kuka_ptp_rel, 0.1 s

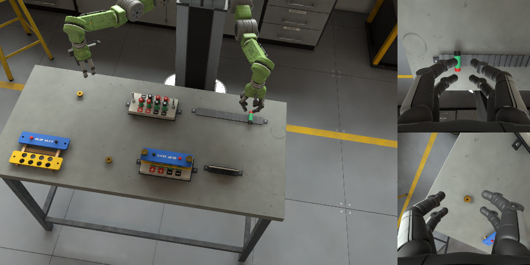R joints 34 7 79 26 122 145 50, 487 -469 155, 0 0 -100, 79 61 0, 68, tips 18 -42 146, 18 42 147, -18 42 147, -18 -42 147. L joints 15 -6 79 39 131 137 -156, 537 310 115, 8 -2 -100, -1 -100 2, 23, tips 18 20 146, 18 -19 146, -18 -20 146, -18 19 146. Torso joints 747. Base. Camera 1629 131 1548, -54 -2 -84, -14 99 6

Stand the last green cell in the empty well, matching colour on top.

R: PTP_REL {A1 0.02, A2 -0.05, A3 0.05, A4 0.02, A5 0.00, A6 0.01, A7 -0.02}
R: GRIP(67.8)
L: PTP_REL {A1 0.30, A2 1.25, A3 -2.81, A4 -0.30, A5 1.02, A6 -2.05, A7 0.84}
L: GRIP(22.7)
